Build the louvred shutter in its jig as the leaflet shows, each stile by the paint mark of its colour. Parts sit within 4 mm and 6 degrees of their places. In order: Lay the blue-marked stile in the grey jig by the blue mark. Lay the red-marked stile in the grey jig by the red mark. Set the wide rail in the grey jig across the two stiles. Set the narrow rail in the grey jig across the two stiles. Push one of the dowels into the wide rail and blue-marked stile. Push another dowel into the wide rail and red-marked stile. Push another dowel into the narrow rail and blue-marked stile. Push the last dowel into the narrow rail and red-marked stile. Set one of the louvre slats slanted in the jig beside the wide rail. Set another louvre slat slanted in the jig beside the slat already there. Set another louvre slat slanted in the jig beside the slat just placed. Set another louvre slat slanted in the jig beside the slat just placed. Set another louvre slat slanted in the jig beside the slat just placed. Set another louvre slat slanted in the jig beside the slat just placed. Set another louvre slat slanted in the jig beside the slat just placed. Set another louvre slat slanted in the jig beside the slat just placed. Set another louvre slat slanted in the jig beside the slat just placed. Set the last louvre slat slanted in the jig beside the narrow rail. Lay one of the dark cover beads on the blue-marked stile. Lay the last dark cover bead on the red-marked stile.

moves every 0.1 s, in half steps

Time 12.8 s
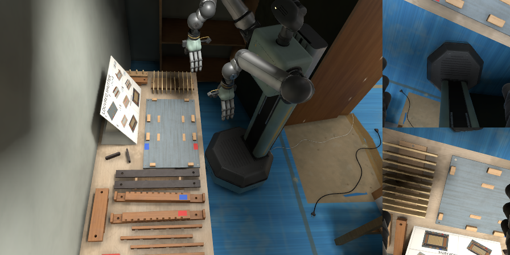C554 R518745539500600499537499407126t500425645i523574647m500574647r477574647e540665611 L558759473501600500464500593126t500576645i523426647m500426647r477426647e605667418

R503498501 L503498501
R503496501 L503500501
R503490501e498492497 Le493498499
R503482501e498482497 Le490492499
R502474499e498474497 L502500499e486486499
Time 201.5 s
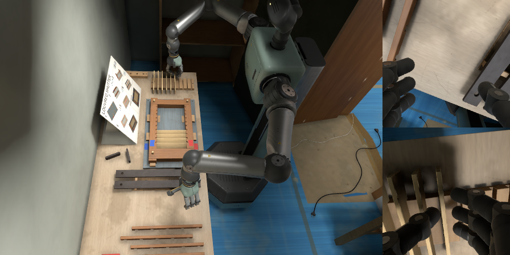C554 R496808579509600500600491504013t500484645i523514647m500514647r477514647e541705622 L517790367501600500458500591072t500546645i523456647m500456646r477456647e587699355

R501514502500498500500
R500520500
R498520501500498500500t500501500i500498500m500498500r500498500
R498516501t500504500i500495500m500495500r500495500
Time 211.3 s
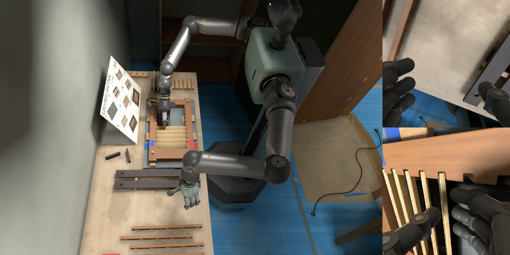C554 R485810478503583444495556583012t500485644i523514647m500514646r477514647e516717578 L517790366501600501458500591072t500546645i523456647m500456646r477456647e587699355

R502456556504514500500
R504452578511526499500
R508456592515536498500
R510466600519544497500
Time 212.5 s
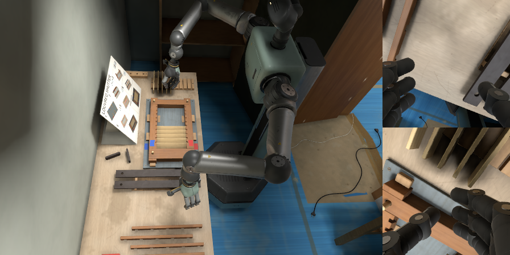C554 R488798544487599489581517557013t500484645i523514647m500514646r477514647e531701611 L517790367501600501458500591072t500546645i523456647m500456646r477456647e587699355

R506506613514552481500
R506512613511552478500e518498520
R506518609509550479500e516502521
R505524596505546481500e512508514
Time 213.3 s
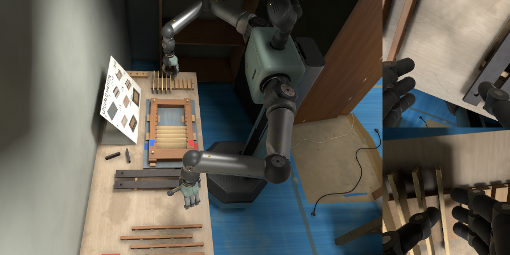C554 R490808579509600500599491505013t500484645i523514647m500514646r477514647e537704618 L517790367501600501458500591072t500546645i523456647m500456646r477456647e587700355

R502504503500502500500
hold
hold
R500506500
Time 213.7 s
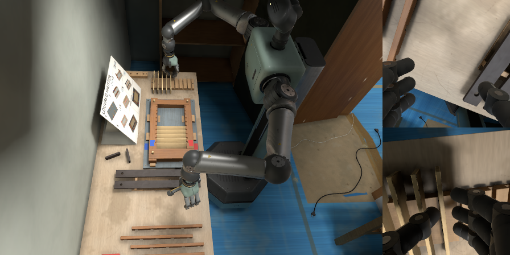C554 R490808579509600500600491504013t500484645i523514647m500514646r477514647e537704618 L517790367501600501458500591072t500546645i523456647m500456646r477456647e587700355

R500514500500498500500
R500520500
R498520501500498500500t500503500i500498500m500499500r500498500
R498516501500498500500t500506500i500495500m500495500r500495500
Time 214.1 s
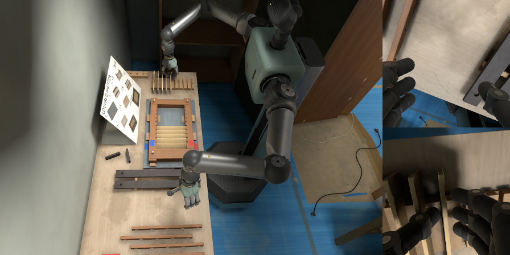C554 R489812579509600500599491506011t500485645i523513647m500514646r477514647e536706617 L517790367501600501458500591072t500546645i523456647m500456646r477456647e587700355

R500510500
Rt500506500i500495500m500495500r500495500
Rt500506500i500495500m500495500r500495500
R501500502t500501500i500499500m500498500r500499500
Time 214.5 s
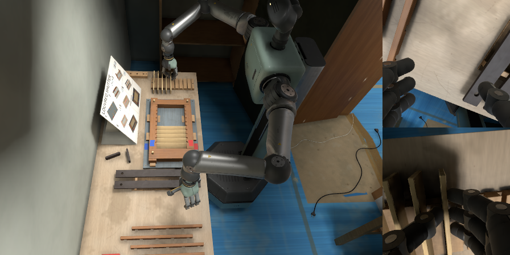C554 R489813579509600500599491506003t500489646i523509647m500510647r477509647e536707616 L517790367501600501458500591072t500546645i523456647m500456646r477456647e587700355

Rt500511494i500495497m500495497r500494497
Rt500521488i500489495m500490495r500489495
Rt500529481i500485492m500485492r500485492
Rt500527483
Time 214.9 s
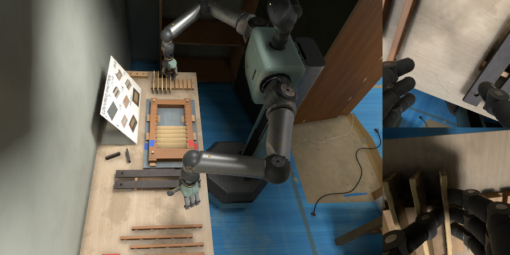C554 R489814579509600500599491506000t500491644i523509646m500509646r477509646e536707616 L517790367501600501458500591072t500546645i523456647m500456646r477456647e587700355

Ri500485493m500485493r500485493
R503496501t500526484
R503486501
R502472499
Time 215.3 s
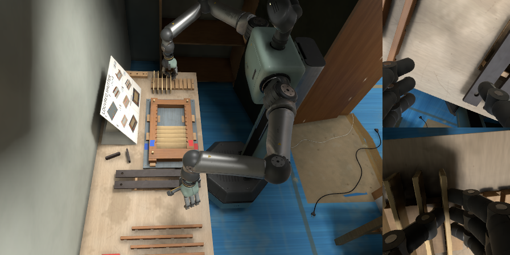C554 R489812579509600500599491506000t500491644i523509646m500509646r477509646e536707616 L517790367501600501458500591072t500546645i523456647m500456646r477456647e587700355

R501456497501498502500
R501442493499494503500
R501438477498486505500e501456502
R501442461498476508500e498452497
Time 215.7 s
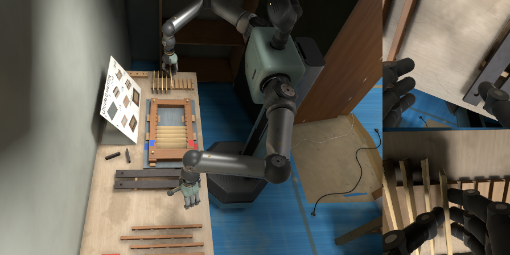C554 R489800575506600500599495514000t500491644i523509646m500509646r477509646e537701618 L517790367501600500458500591072t500546645i523456647m500456646r477456647e587700355

R500452438496464514500e492468490
R499468420494456517500e490482487
R498478410490454519500 Le496500500
R499488411489452517500e487506484
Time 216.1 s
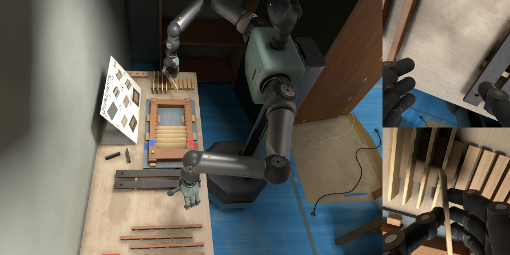C554 R488793557493600495589508544000t500491644i523509646m500509646r477509646e536695615 L517790367501600501458500591072t500546645i523456647m500456646r477456647e587700355

R496488406486452517500e484514484 Le494492501
R500498409485450515500
R496496406484450516500
R499502407483452514500
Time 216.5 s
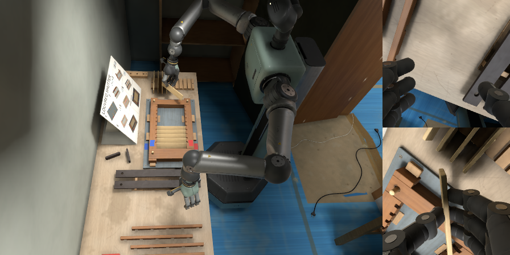C554 R487793537486597481565523572000t500491644i523509646m500509646r477509646e532697612 L517790367501600501458500591072t500546645i523456647m500456646r477456647e587699355

R497500408482452512500
R497504408481450511500
R495508409480450509500e475516463
R495510409478452505500e473518460
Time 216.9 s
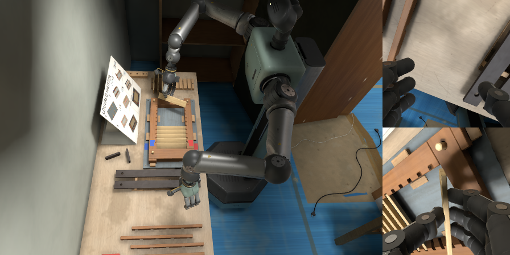C554 R486794516490592463533538586000t500491644i523509646m500509646r477509646e527701605 L517790367500600501458500591072t500546645i523456647m500456646r477456647e587699355

R495514409477452504500e470522455
R495520413479452503500
R496526422480456502500
R497530433484464500500
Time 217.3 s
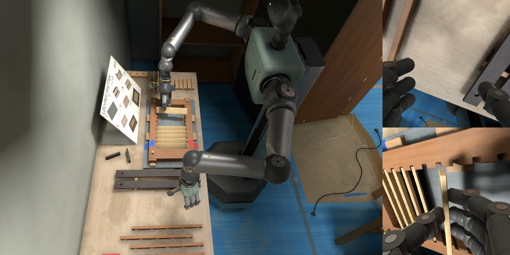C554 R485799497504586449503551586000t500491644i523509646m500509646r477509646e521706594 L517790366501600501458500591072t500546645i523456647m500456646r477456647e587699355

R499528453488476500500
R500522468494486501500
R502510487497494502500
R503502498
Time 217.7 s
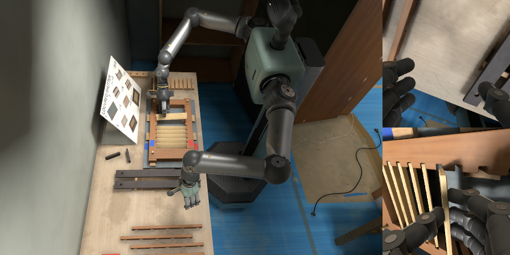C554 R485803491509584446495555583000t500491644i523509646m500509646r477509646e518710587 L517790366501600501458500591072t500546645i523456647m500456646r477456647e587699355

hold
hold
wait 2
R501500502498500501500
R502502499497500502500
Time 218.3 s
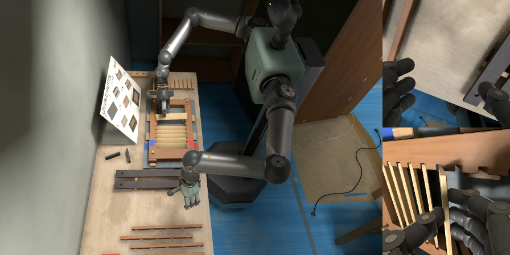C554 R484803491508583445495555583000t500491644i523509646m500509646r477509646e518710587 L517790366501600501458500591072t500546645i523456647m500456646r477456647e587699355

R501504497496498500500
R502506495
R502506495498500501500
R500506496
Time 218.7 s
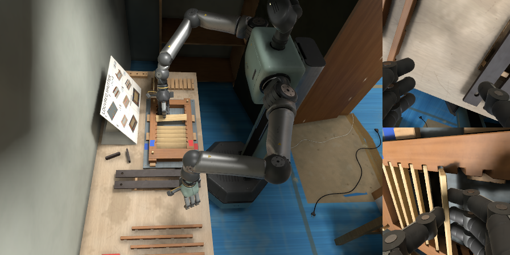C554 R484805489509582444494557582000t500491644i523509646m500509646r477509646e518712587 L517790366501600501458500591072t500546645i523456647m500456646r477456647e587699355

R499504498
R499502498
R501502497
R501504497
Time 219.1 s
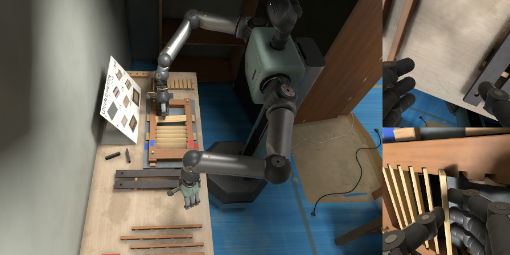C554 R484806488508582443494557582000t500491644i523509646m500509646r477509646e518713585 L517790367501600501458500591072t500546645i523456647m500456646r477456647e587699355

R503504498501502502500
R505504497500504504500t500525485i500485493r500484492
R504506495
R505506497499502503500
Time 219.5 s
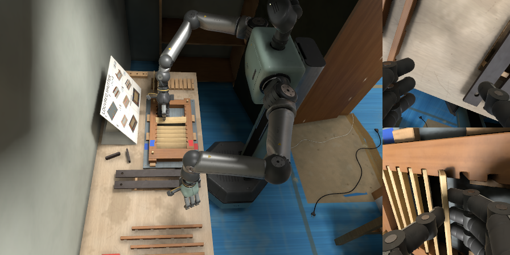C554 R484807487506582443494557582000t500491644i523509646m500509646r477509646e518714585 L517790366501600501458500591072t500546645i523456647m500456646r477456647e587699355

R505506497500502504500
R504506495500502504500
R503506494499502503500
R503506494
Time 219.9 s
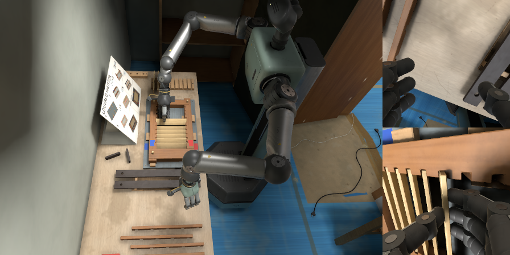C554 R485809486503582443494557582000t500491644i523509646m500509646r477508646e518715585 L517790366501600501458500591072t500546645i523456647m500456646r477456647e587699355

R503508494
R502508495
R502508495
R504506495
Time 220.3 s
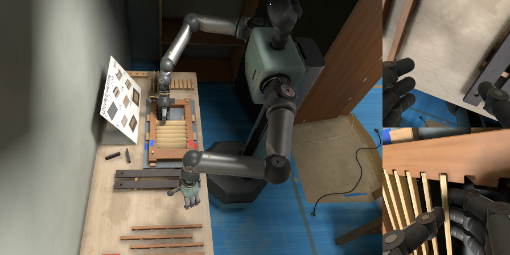C554 R485811484503582443494557582000t500491644i523509646m500509646r477508646e518716583 L517790366501600501458500591072t500546645i523456647m500456646r477456647e587699355

R504508495
R502508495
hold
R502500499
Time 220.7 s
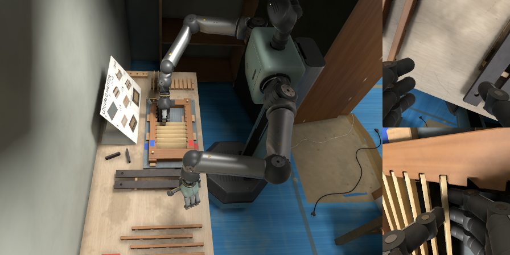C554 R485812483503582443494557582000t500491644i523509646m500509646r477508646e518718582 L517790367501600501458500591072t500546645i523456647m500456646r477456647e587699355

hold
hold
Rt500519490i500488495m500488495r500488495
Rt500507497i500496498m500496498r500496498
Rt500499500i500501500m500501500r500501500
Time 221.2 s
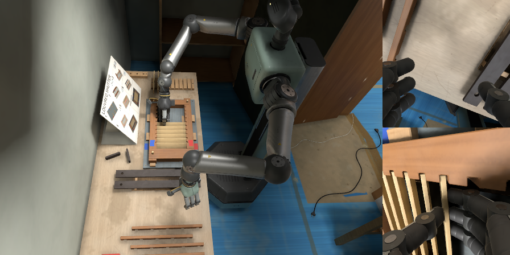C554 R485813483503582443494557582001t500490645i523509646m500509646r477509646e518718582 L517790367501600501458500591072t500546645i523456647m500456646r477456647e587699355

hold
Rt500499500i500501500m500501500r500501500
Ri500501500m500501500
Rt500497500i500503500m500503500r500503500
Rt500497500i500504500m500504500r500504500
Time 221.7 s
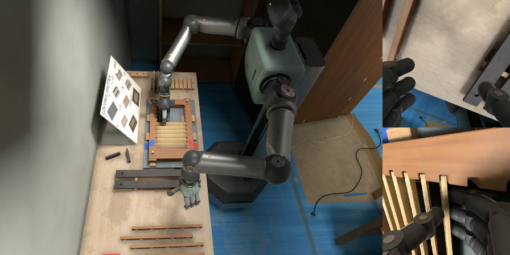C554 R485813483503582443494557582005t500488645i523511646m500511646r477511647e517718582 L517790366501600501458500591072t500546645i523456647m500456646r477456647e587699355

Rt500496500i500502500m500502500
Rt500498500r500501500
hold
Rt500499500i500501500r500501500
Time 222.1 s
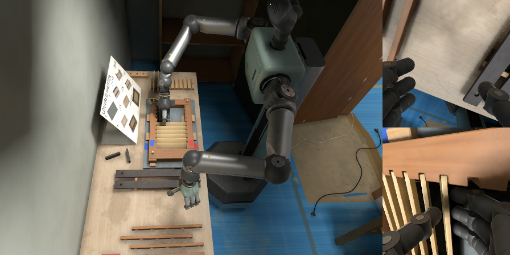C554 R485813482503582443494557582010t500485645i523514646m500514646r477514646e517718582 L517790366501600501458500591072t500546645i523456647m500456646r477456647e587699355

R502496503m500501500r500501500
R501488511
R501478522500502500500t500499500
R499466539502508499500
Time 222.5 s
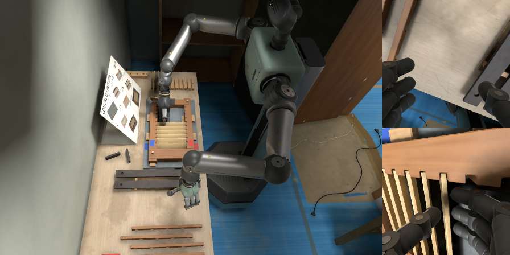C554 R485810484502582443495557582012t500485645i523514647m500514646r477515647e518716584 L517790366501600501458500591072t500546645i523456647m500456646r477456647e587699355

R500460557506514499500
R501460575512526500500
R504470585515536498500
R502478595519546497500
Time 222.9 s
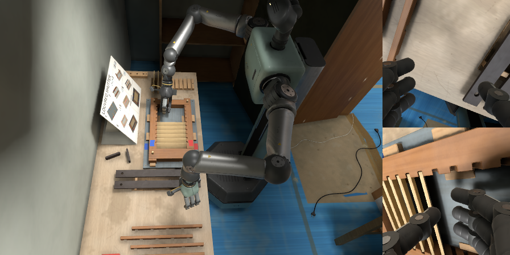C554 R484803499493586450511550586013t500484645i523514647m500514646r477515647e522710597 L517790367501600501458500591072t500546645i523456647m500456646r477456647e587699355

R503486599522550495500e521468541
R502490602523552492500
R500494603522552490500
R499496601521552488500
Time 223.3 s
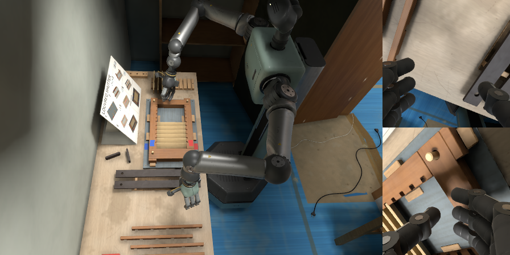C554 R484801521483594469546535582013t500484645i523514647m500514646r477515647e527705605 L517790366501600501458500591072t500546645i523456647m500456646r477456647e587700355

R500498603520552487500
R500498603516552484500
R499498601515552482500
R499500601514552481500
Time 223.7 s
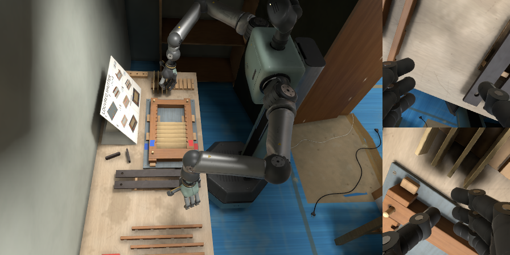C554 R484801544486598488577519561013t500484645i523514647m500514646r477515647e531703610 L517790367501600501458500591072t500546645i523456647m500456646r477456647e587700355

R500504603513552482500e508490507
R500506603512552480500e507494508
R499508601509550479500e506502506
R499514590507546480500
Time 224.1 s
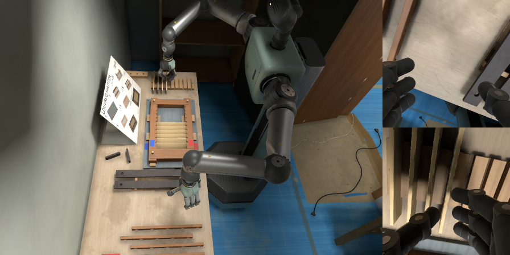C554 R483803566499600499596502527013t500484645i523514647m500514646r477515647e533702613 L517790367501600501458500591072t500546645i523456647m500456646r477456647e587699355

R500520578504540482500
R502524556502528487500
R501522534502516495500
R502512515501508497500
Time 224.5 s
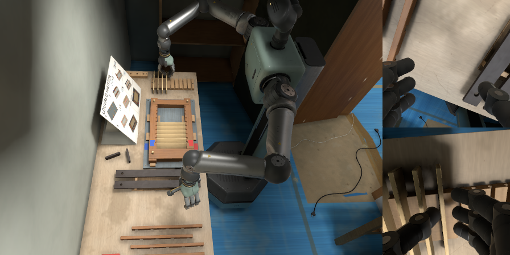C554 R483807578508600500600492505013t500484645i523514647m500514646r477515647e534705614 L517790367501600500458500591072t500546645i523456647m500456646r477456647e587699355

hold
hold
R500506500501498502500
R500514500500496500500
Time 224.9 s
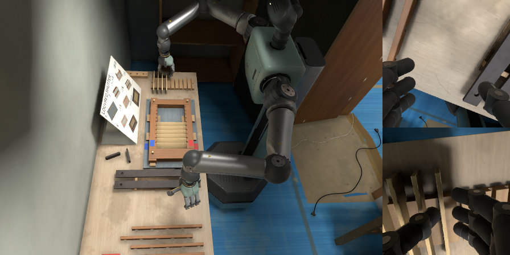C554 R483809579509600500600491504013t500484645i523514647m500514646r477515647e533705614 L517790367501600501458500591072t500546645i523456647m500456646r477456647e587699355

R500520500
R497520499500498500500t500502500i500498500m500499500r500498500
R498516501t500505500i500495500m500496500r500495500
R501510502
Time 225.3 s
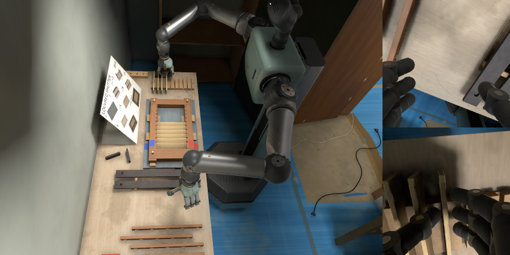C554 R482813579509600500599491506010t500486645i523513647m500514646r477513647e532707612 L517790367501600501458500591072t500546645i523456647m500456646r477456647e587699355

R501504502t500505500i500495500m500496500r500495500
Rt500505500i500495500m500495500r500495500
Rt500499500i500495500r500495500
Rt500499500i500500499m500495500r500500499
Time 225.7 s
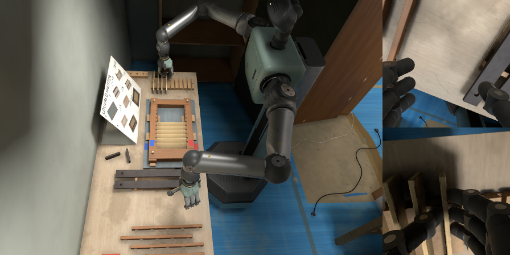C554 R482813579509600500599491506003t500488646i523509647m500509647r477509647e532708612 L517790367501600501458500591072t500546645i523456647m500456646r477456647e587699355

Rt500511495i500495497m500496498r500495497
Rt500523488i500490495m500492495r500490495
Rt500530482i500485493m500488493r500485493
Rt500528483m500487493
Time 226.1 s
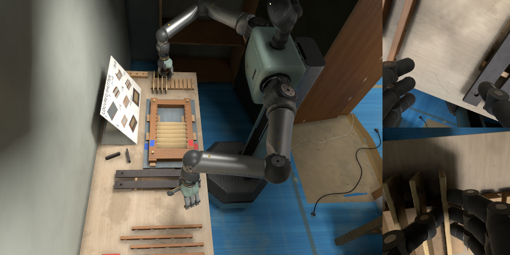C554 R482814579509600500599491506000t500490644i523508646m500509646r477508646e532708612 L517790367501600501458500591072t500546645i523456647m500456646r477456647e587699355

Rm500486494
R503496501t500526484
R503486501
R502472499
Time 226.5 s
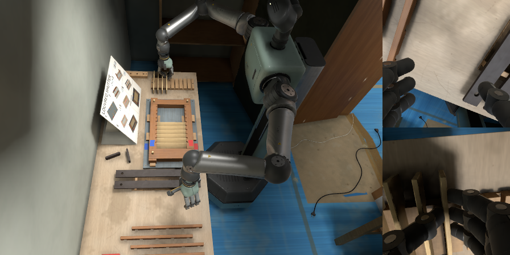C554 R482812579509600500599491506000t500491644i523508646m500508646r477508646e532707612 L517790367501600501458500591072t500546645i523456647m500456646r477456647e587699355

R502456499501498502500
R502444495499494503500e504462503
R502438478498486505500e502450503
R505442463498476508500e502462499
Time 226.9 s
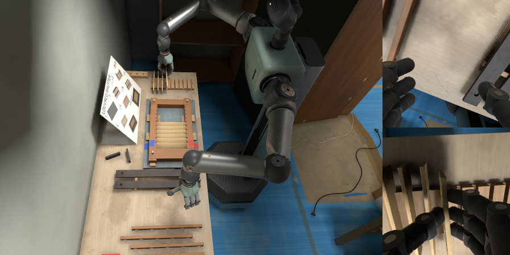C554 R482801576506600500599494511000t500491644i523508646m500508646r477508646e534700614 L517790367501600501458500591072t500546645i523456647m500456646r477456647e587699355

R506454444496464514500e502474499
R504468429494456517500e502480499
R503478418490454519500
R505486415489452517500
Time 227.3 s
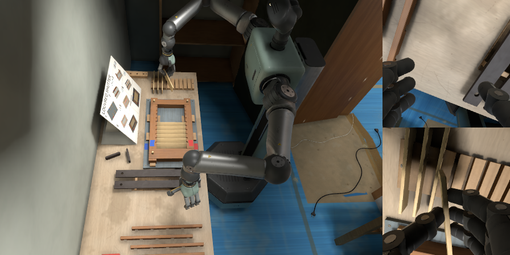C554 R483794562495600496591506541000t500491644i523508646m500508646r477508646e534695614 L517790367501600500458500591072t500546645i523456647m500456646r477456647e587700355

R503490416488450516500e492508493
R505496415485450515500
R503500416483452514500
R503500416483452514500
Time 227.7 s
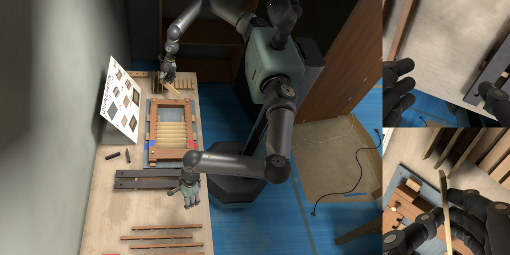C554 R483793542487598483569521569000t500491644i523508646m500508646r477508646e532697612 L517790367501600501458500591072t500546645i523456647m500456646r477456647e587700355

R503502416482452512500
R503504414481450511500
R503508414479450507500
R502510417478452505500
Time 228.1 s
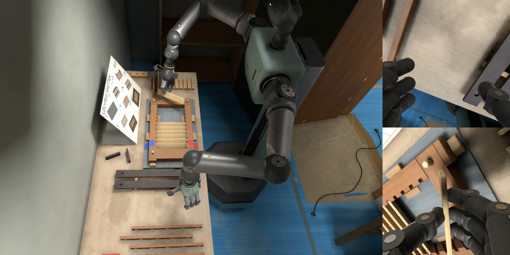C554 R483794523489593465538536585000t500491644i523508646m500508646r477508646e529701608 L517790367501600501458500591072t500546645i523456647m500456646r477456647e587700355

R503514418478452505500e476518461
R502520421479452503500
R501526428480456502500
R500530438484464500500
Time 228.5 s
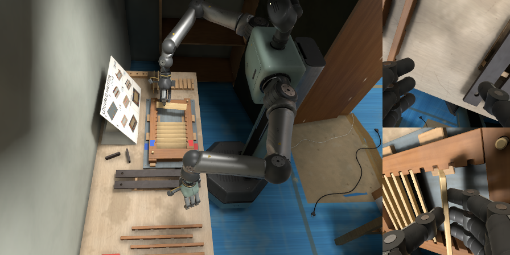C554 R484798505502587450506550587000t500491644i523508646m500508646r477508646e523705598 L517790366501600501458500591072t500546645i523456647m500456646r477456647e587699355

R501528456488476500500
R503524473493486499500
R503512489496494500500
R503502498498498501500
